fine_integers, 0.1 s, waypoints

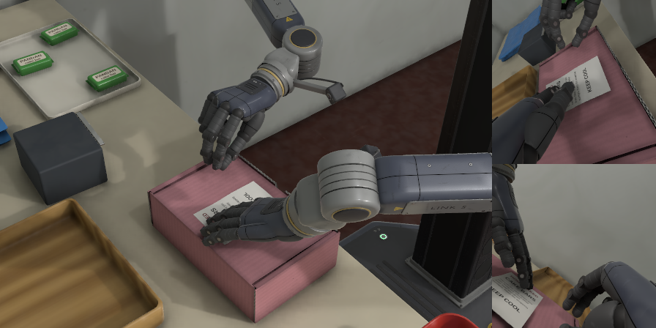R 505 -72 109, 67 15 -73, 71 16 69, 14, tips 15 32 125, 23 61 126, 6 61 125, -10 40 66, -22 39 60. L 539 105 67, -1 4 -100, -26 97 4, 29, tips 55 -104 74, 27 -144 97, 6 -153 102, -18 -145 97, -40 -123 85. Base. Camera 979 613 846, -45 -59 -67, -79 61 0
50502,-7176,10872,15954,19983,7908,1419,1528,3200,12492,2332,6130,12575,615,6108,12547,-1001,4003,6613,-2164,3863,5970,53901,10540,6750,4094,-31095,-599,2936,5501,-10400,7427,2657,-14351,9709,551,-15322,10199,-1756,-14510,9742,-3985,-12261,8519,0,0,0

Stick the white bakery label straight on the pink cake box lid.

51282,-7660,10265,15940,19703,7897,1406,1544,3200,12497,2329,6126,12576,612,6056,12451,-1007,4003,6625,-2141,3861,5969,53801,10824,6400,4412,-30988,-1019,2663,5578,-10353,7510,2651,-14357,9702,-39,-14600,10814,-1742,-14464,9787,-3979,-12306,8536,-26,63,2
